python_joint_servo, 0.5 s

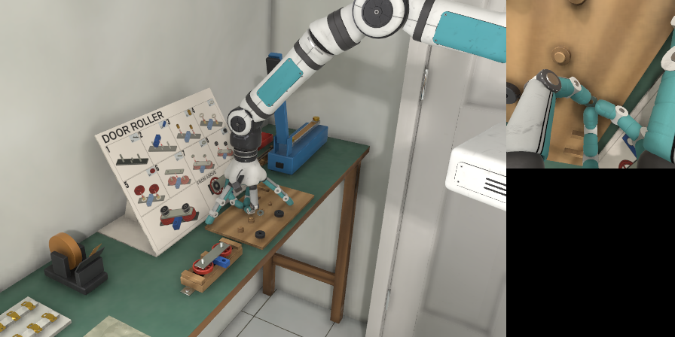R joints -20 70 68 0 41 38, 667 220 0, 0 0 -100, 95 -31 0, 12, tips 0 -14 133, 113 -36 129, 8 11 133, -9 12 133, -113 -36 129. Torso joints 770. Camera -153 959 665, 65 -61 -44, -68 -73 1
arm.servo_j([-0.346, 1.230, 1.188, 0.003, 0.722, 0.655])
arm.gripper.move(0.012)
arm.move_thumb(0.000, -0.014, 0.133)
arm.move_index(0.113, -0.036, 0.129)
arm.move_middle(0.008, 0.011, 0.133)
arm.move_ring(-0.009, 0.012, 0.133)
arm.move_little(-0.113, -0.036, 0.129)
torso.move(0.770)

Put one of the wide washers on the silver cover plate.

arm.servo_j([-0.346, 1.232, 1.186, 0.003, 0.721, 0.655])
arm.gripper.move(0.000)
arm.move_thumb(0.000, -0.010, 0.130)
arm.move_index(0.106, -0.034, 0.135)
arm.move_middle(0.006, 0.009, 0.130)
arm.move_ring(-0.007, 0.009, 0.130)
arm.move_little(-0.106, -0.034, 0.135)
